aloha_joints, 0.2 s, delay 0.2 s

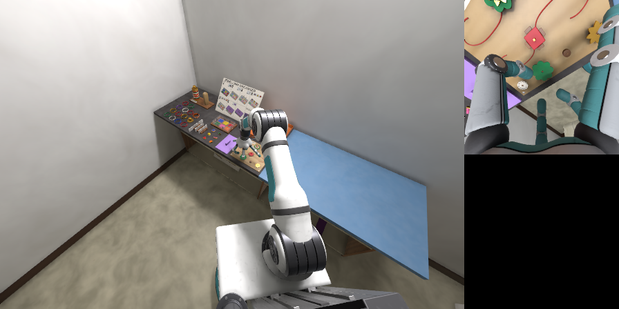R joints 0 61 74 0 45 -132, 702 4 65, 0 0 -100, -68 74 0, 55, tips 0 -36 137, 113 -37 129, 21 29 136, -21 29 136, -113 -37 129. Torso joints 784. Camera 19 177 916, 62 -9 -78, -14 -99 0
[-0.004, 1.070, 1.293, 0.002, 0.779, -2.312, 0.35, 0.000, -0.036, 0.137, 0.113, -0.037, 0.129, 0.021, 0.029, 0.136, -0.021, 0.029, 0.136, -0.113, -0.037, 0.129, 0.784]

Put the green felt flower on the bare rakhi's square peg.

[0.000, 1.142, 1.270, -0.001, 0.724, -2.314, 0.35, 0.000, -0.036, 0.137, 0.113, -0.037, 0.129, 0.021, 0.029, 0.136, -0.021, 0.029, 0.136, -0.113, -0.037, 0.129, 0.784]
